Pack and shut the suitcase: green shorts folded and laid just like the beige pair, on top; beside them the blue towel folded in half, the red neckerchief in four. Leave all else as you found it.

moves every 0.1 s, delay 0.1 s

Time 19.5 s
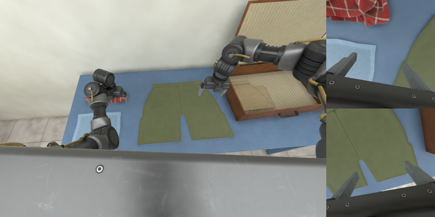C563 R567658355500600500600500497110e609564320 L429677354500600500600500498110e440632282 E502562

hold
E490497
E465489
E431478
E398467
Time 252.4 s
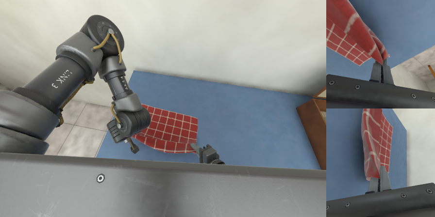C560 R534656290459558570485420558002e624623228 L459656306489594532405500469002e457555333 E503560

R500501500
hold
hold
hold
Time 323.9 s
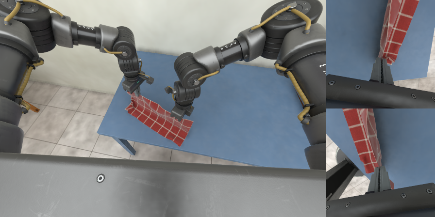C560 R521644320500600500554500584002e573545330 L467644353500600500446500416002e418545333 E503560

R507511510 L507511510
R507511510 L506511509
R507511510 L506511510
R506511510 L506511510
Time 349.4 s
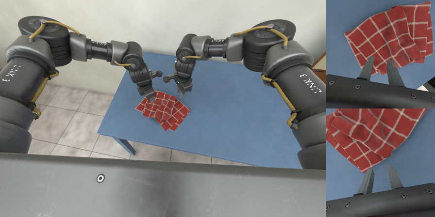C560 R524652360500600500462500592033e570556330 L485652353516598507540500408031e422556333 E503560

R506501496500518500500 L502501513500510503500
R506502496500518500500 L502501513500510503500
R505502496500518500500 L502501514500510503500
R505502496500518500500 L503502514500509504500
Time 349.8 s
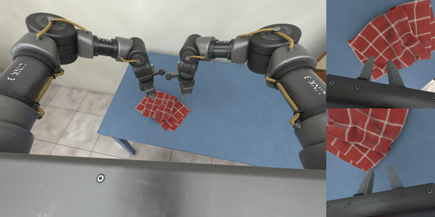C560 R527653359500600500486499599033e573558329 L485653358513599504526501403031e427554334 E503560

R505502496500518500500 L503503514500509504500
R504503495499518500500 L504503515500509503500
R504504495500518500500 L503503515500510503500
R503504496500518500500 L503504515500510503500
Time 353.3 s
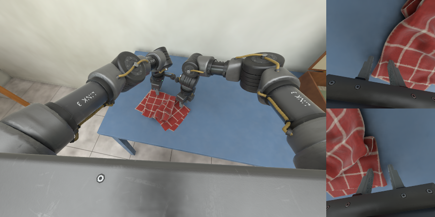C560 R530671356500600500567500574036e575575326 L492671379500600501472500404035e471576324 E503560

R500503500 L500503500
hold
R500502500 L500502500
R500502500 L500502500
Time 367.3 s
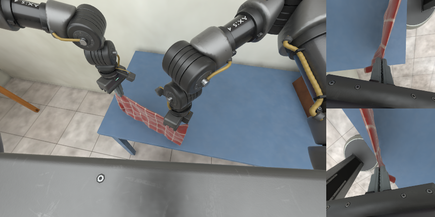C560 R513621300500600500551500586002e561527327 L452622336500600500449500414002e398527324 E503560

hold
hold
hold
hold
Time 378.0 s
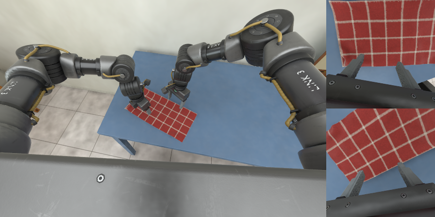C560 R515658351492599492428500569081e561552330 L476657338511599512572500431082e412571329 E503560

R477507509500489500504e471512496 L524508483500490500500
R480509509500490501500e476517496 L523509485500489499500
R483510508500490501500e478519495 L521510487500489499504e526507502
R489512505500491500500e482517495 L514511492501491500500e520505501
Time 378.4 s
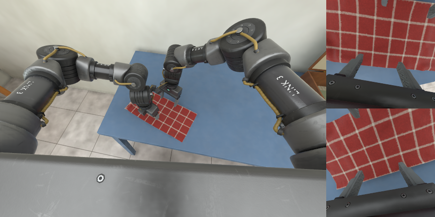C560 R506661354493599490418500557085e550558328 L486661332510599514582500443086e423574330 E503560

R493513502500492500500e486516496 L508512495501493500500e514507499
R497515501e492517496 L503515498500495500500
R499516501e496519496 L501516499
R500514500e498517496 L500514500
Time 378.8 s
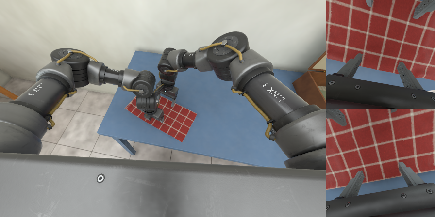C560 R503666355494599489413500550085e546563327 L489665330508598515587500451086e427577330 E503560

R500511499e498513497 L500511500
R501505500 L500506500
R500502500
hold
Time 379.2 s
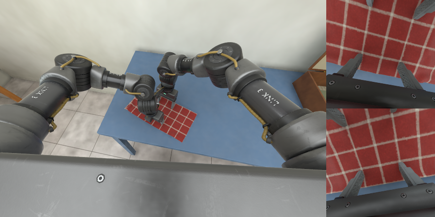C560 R503670355494599489413500550085e545568325 L489670330508599515587500451086e427580329 E503560

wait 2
R500501500 L500501500
R500502499 L500502500
R500503499 L500503500
R500503499 L500503500
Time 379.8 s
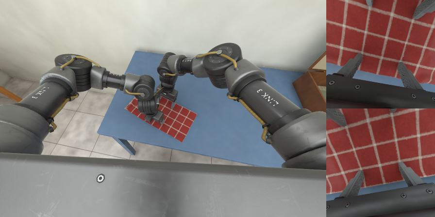C560 R503671355494599490413500550085e545569325 L489671330508598515587500451086e427580329 E503560

R500504500 L500503500
R500504499 L500503500
R500503499 L500503501
R500503500 L501503501
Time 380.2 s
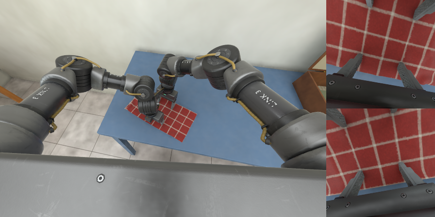C560 R503673355494599489413500550085e545570325 L489672330508598515587500451086e427581328 E503560

R500503500 L501502500
R500503500 L501502500
L500503500
R500503500500499500497 L500504501500500500495
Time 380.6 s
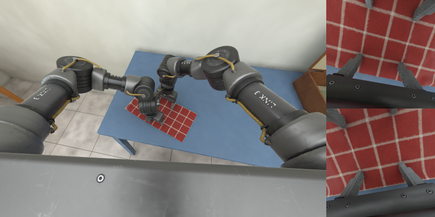C560 R503673355494599490413500550085e544571325 L489673331508598515587500451086e427582329 E503560

R500503500500499500497
R500503500500500500497
R500503500499500500497 L500503500
hold
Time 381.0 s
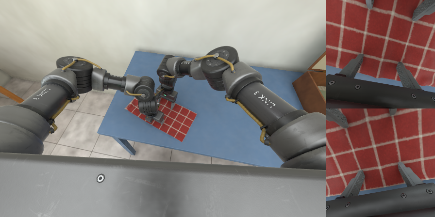C560 R503673355494599490413500550079e544571325 L489673331509598515587500451081e427582329 E503560

hold
R500504500500500500500
R500503500
hold
R500503500500500500503
R500503500500500500497 L499503501500500500495
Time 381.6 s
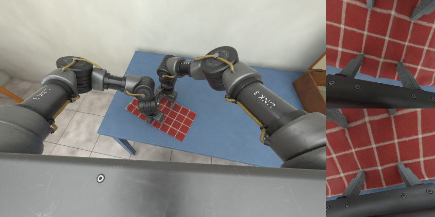C560 R503673355494599490413500549079e544571325 L489673331509598515587500451081e427582329 E503560

hold
hold
L500503500
R501503500499500500497 L500503500500500500497
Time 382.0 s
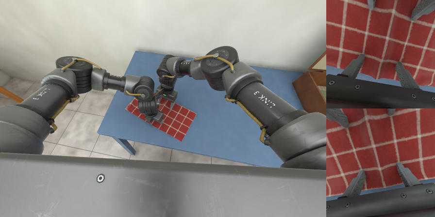C560 R503673355494599490413500550076e544571325 L489673331509598515587500451076e427582329 E503560

hold
R500503499500500500497 L500503500500500500497
hold
L500504500500500501497
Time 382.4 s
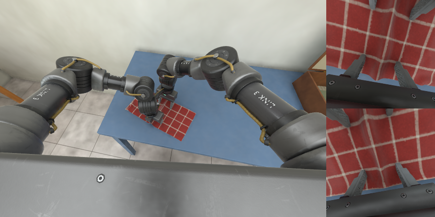C560 R503673355494599490413500550070e544571325 L489673331509598515587500451070e427582329 E503560

hold
L499503501
L499503501500500500500
hold
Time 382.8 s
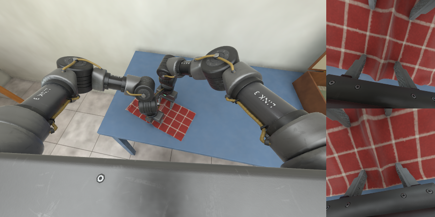C560 R503673355494599490413500550070e544571325 L489673331509598515587500451068e427582329 E503560

hold
L499503501500500500503
hold
hold
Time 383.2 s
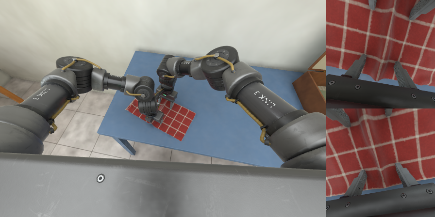C560 R503673355494599490413500550070e544571325 L489673331509598515587500451070e427582329 E503560

hold
L500504500500500501497
L500503500
L500503500500500500490
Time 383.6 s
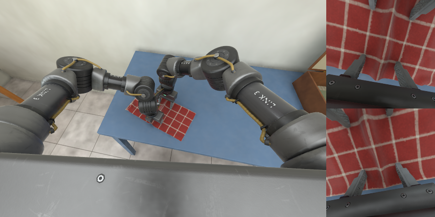C560 R503673355494599490413500550070e544571325 L489673331508598515587500451070e427582329 E503560

L500503500500500500490
L500503500500500500497
hold
hold
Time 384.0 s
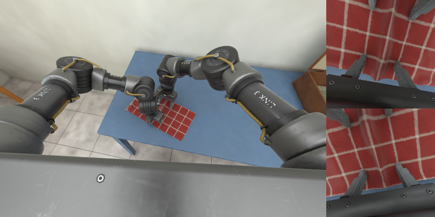C560 R503673355494599490413500550070e544571325 L489673331509598515587500451068e427582329 E503560

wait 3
L499504500500500500503
hold
L499503500
hold
L500503501500500500497
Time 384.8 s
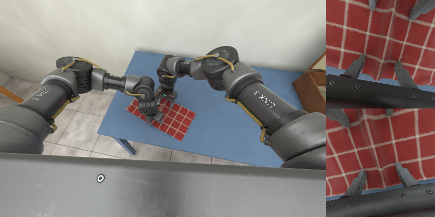C560 R503673355494599490413500550070e544571325 L489673331509598515587500451070e427582328 E503560

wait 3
L500504500
hold
L499503500500500500503
hold
hold
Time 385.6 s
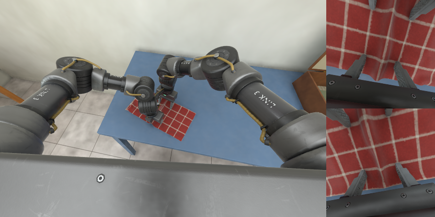C560 R503673355494599490413500550070e544570325 L489673331509598515587500451067e427582328 E503560

hold
L500503500500500501497
hold
hold
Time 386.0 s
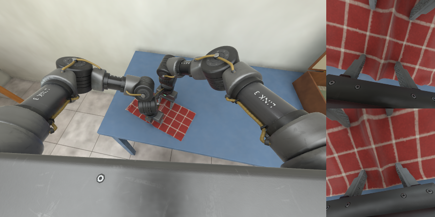C560 R503673355494599490413500550070e544570325 L489673331508598516587500451070e427582329 E503560

hold
L499504501500500500500
hold
L499503501
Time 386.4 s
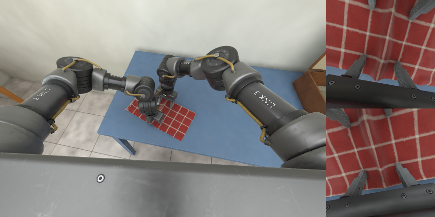C560 R503673355494599490413500550070e544571325 L489673331509598515587500451068e427582329 E503560

L499503500500500501503
R500504500
hold
R501503499 L499504501500500500500
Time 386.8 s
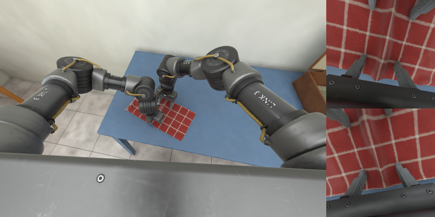C560 R503673355494599490413500550070e544571325 L489673331508598515587500451069e427582329 E503560

L499503501500500500497
L499503501500500500490
R500503500 L499504501500500500497
R500503500499500500495 L500504500500500500504
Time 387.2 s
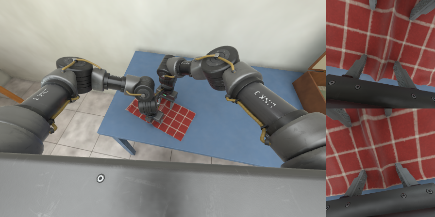C560 R503673355494599490413500550070e544570325 L489673331509598515587500451060e427582328 E503560

L500503500
R500503500500500500497
hold
R501503500500500500497 L499503500500500501495
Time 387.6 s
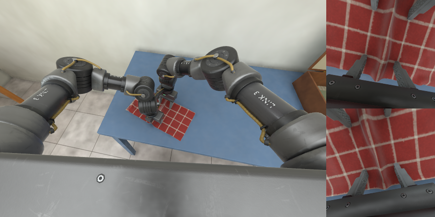C560 R503673355494599490413500550063e544571325 L489673331509598515587500451065e427582328 E503560

hold
R500503500499500500497 L499504501500500500497
hold
R500504500500500500497 L499503500500500500497
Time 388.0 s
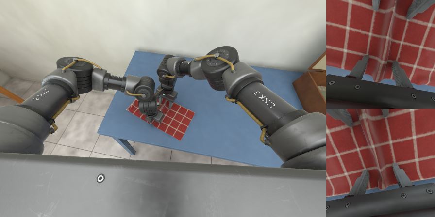C560 R503673355494599490413500550058e544571325 L489673331509598515587500451057e427582328 E503560

hold
R501503499500500500497 L500504500500500501497
hold
R500503500499500500497 L499503501500500500497
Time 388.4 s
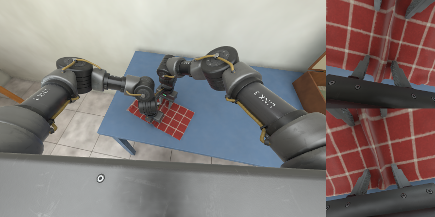C560 R503673355494599490413500550052e544571325 L489673331508598516587500451051e427582329 E503560

hold
R500503500500500500494 L499503501500500500495
hold
L500504500500500501497
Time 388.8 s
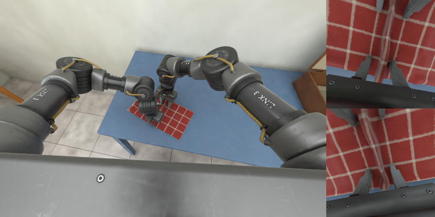C560 R503673355494599490413500550043e544571325 L489673331509598515587500451044e427582328 E503560

hold
R501504500499500500495 L499503500500500500497
hold
R501503500500500500497 L499503501500500500497
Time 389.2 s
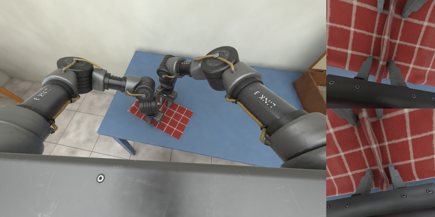C560 R503673355494599490413500550039e544571325 L489673331509598515587500451038e427582329 E503560

L499504501
R501503500500499500497 L500504501500500501497
L499503501
R500504500499500500497
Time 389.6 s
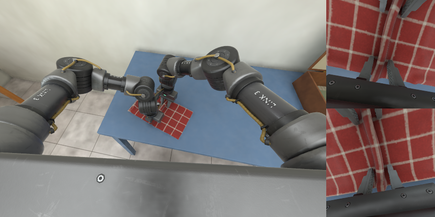C560 R503673355494599490413500549033e544571325 L489673331508598516587500451032e427582329 E503560

hold
R500503500 L499503501500500500500
L499504501
hold
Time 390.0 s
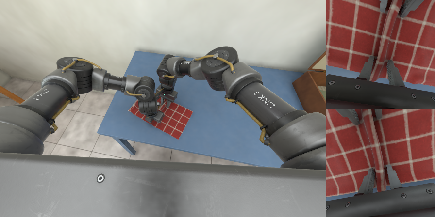C560 R503673355494599489413500550030e544571325 L489673331509598515587500451032e427582329 E503560

hold
R500504500500500500503 L499503501
hold
hold
R500503500
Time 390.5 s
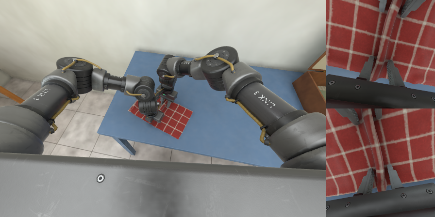C560 R503673355494599490413500550033e544571325 L489673331509598515587500451032e427582329 E503560

R501503500500500500497
L499504501
hold
R500504500 L499503501
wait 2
R500503500
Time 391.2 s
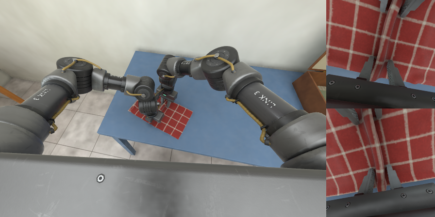C560 R503673355494599490413500550030e544571325 L489673331509598515587500451032e427582329 E503560

R500503500499500500503
L499504501
hold
L499503501
R500504500500500500497
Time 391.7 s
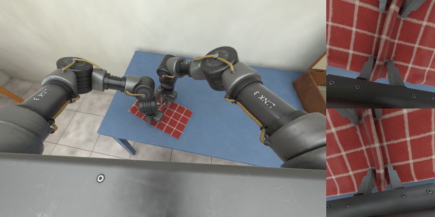C560 R503673355494599490413500550033e544571325 L489673331509598515587500451032e427582329 E503560

R500504500500500500490
R500503499500500500505
R501503499499500500509
hold
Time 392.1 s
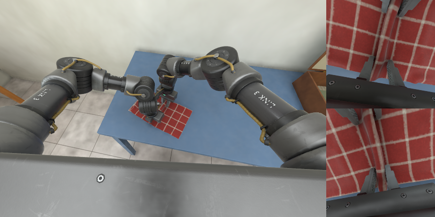C560 R503673355494599490413500550023e544571325 L489673331509598515587500451032e427582329 E503560

hold
R500503500
hold
R500504500 L499504501
hold
L499503501
R500503500
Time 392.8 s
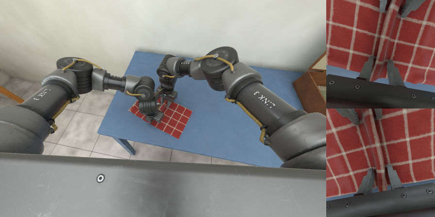C560 R503673355494599489413500550032e544571325 L489673331509598515587500451032e427582329 E503560

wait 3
R500504500
L499504501
hold
R500503500 L499503501
hold
hold
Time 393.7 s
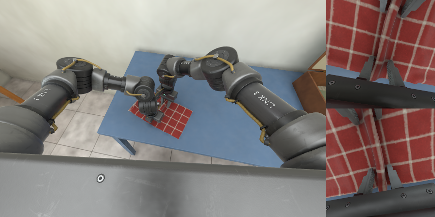C560 R503673355494599489413500550032e544571325 L489673331509598515587500451032e427582329 E503560

hold
R500504500
hold
R500503500 L499504501
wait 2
R500504500500499500495 L499503501500500500495
hold
R500503500500500500500 L499503501500500500495
hold
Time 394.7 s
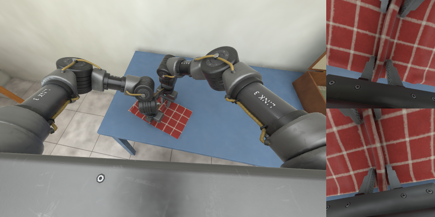C560 R503673355494599490413500549028e544571325 L489673331509598515587500451028e427582328 E503560

R500503500500500500495 L500504500500500500494
hold
R500504499499500500497 L500503500
hold
